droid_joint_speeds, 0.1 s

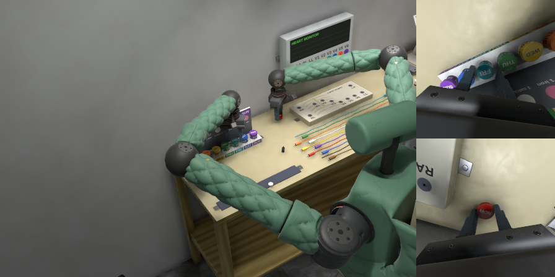R joints 115 55 -118 101 102 -80 23, 787 -362 22, 0 0 -100, -34 94 0, 37. L joints 109 19 -107 92 108 -79 15, 796 -59 60, 0 0 -100, 80 60 0, 47. Torso joints 443. Base. Camera -366 1003 1279, 63 -49 -61, -68 -72 -12

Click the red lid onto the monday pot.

[0.27, -0.01, 0.05, 0.15, 0.14, -0.10, 0.14, 0.76, 0.13, 0.33, 0.02, 0.25, 0.04, -0.09, -0.08, 0.57, -0.008, 0.000, 0.000, 0.01]
